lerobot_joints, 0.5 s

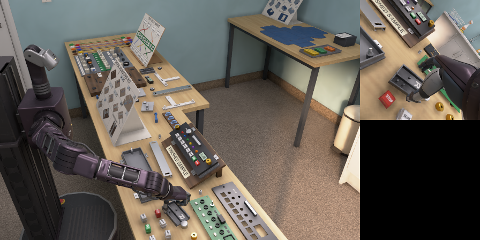R joints -53 119 25 69 150 -41 -53, 539 -432 806, 0 -1 -100, 90 45 0, 72, tips 13 -3 104, 20 82 106, 5 82 105, -8 34 56, -18 33 50. Torso joints 482. Base. Camera 444 -1221 1707, 12 83 -55, 99 -14 0
{"j1.pos": -53.2, "j2.pos": 119.3, "j3.pos": 24.8, "j4.pos": 69.0, "j5.pos": 149.6, "j6.pos": -40.5, "j7.pos": -52.5, "grip.pos": 89, "thumb_x.pos": 12.6, "thumb_y.pos": -2.8, "thumb_z.pos": 104.2, "index_x.pos": 19.8, "index_y.pos": 81.6, "index_z.pos": 105.6, "middle_x.pos": 5.1, "middle_y.pos": 81.7, "middle_z.pos": 105.3, "ring_x.pos": -8.4, "ring_y.pos": 34.0, "ring_z.pos": 55.7, "little_x.pos": -18.0, "little_y.pos": 33.0, "little_z.pos": 50.1, "t1.pos": 481.8, "forward.pos": 0.0, "left.pos": 0.0, "turn_left.pos": 0.0}

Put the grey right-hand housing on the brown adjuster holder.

{"j1.pos": -59.6, "j2.pos": 118.4, "j3.pos": 28.3, "j4.pos": 68.4, "j5.pos": 150.3, "j6.pos": -37.5, "j7.pos": -55.0, "grip.pos": 89, "thumb_x.pos": 12.8, "thumb_y.pos": -2.9, "thumb_z.pos": 104.2, "index_x.pos": 19.8, "index_y.pos": 81.6, "index_z.pos": 105.6, "middle_x.pos": 5.1, "middle_y.pos": 81.8, "middle_z.pos": 105.3, "ring_x.pos": -8.5, "ring_y.pos": 34.1, "ring_z.pos": 56.0, "little_x.pos": -17.8, "little_y.pos": 33.0, "little_z.pos": 49.3, "t1.pos": 481.8, "forward.pos": -0.1, "left.pos": 0.1, "turn_left.pos": 0.0}
